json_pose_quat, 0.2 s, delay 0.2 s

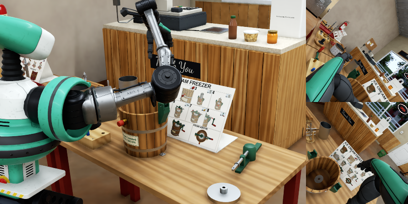R 553 -271 481, 0 0 -100, 100 0 0, 96, tips 15 -12 123, 21 106 124, 4 106 125, -13 107 122, -28 104 102. L 489 -102 310, 93 -37 -1, -37 -93 -7, 96, tips 15 36 106, 21 -130 107, 4 -130 108, -13 -131 104, -30 -123 86. Base. Camera -799 -880 846, 84 40 -36, 41 -91 -4
{"right": {"position": [0.553, -0.271, 0.481], "rotation": [0.001, -0.707, -0.707, -0.001], "gripper": 0.096, "thumb": [0.015, -0.012, 0.123], "index": [0.021, 0.106, 0.124], "middle": [0.004, 0.106, 0.125], "ring": [-0.013, 0.107, 0.122], "little": [-0.028, 0.104, 0.102]}, "left": {"position": [0.489, -0.102, 0.310], "rotation": [0.109, 0.692, -0.158, 0.696], "gripper": 0.096, "thumb": [0.015, 0.036, 0.106], "index": [0.021, -0.130, 0.107], "middle": [0.004, -0.130, 0.108], "ring": [-0.013, -0.131, 0.104], "little": [-0.030, -0.123, 0.086]}, "base": [0.000, 0.000, 0.000]}

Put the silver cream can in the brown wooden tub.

{"right": {"position": [0.554, -0.269, 0.482], "rotation": [0.001, -0.707, -0.707, 0.000]}, "left": {"position": [0.490, -0.101, 0.311], "rotation": [0.110, 0.692, -0.157, 0.696], "thumb": [0.015, 0.036, 0.107], "middle": [0.004, -0.131, 0.108], "little": [-0.030, -0.125, 0.083]}, "base": [0.062, 0.058, -0.172]}
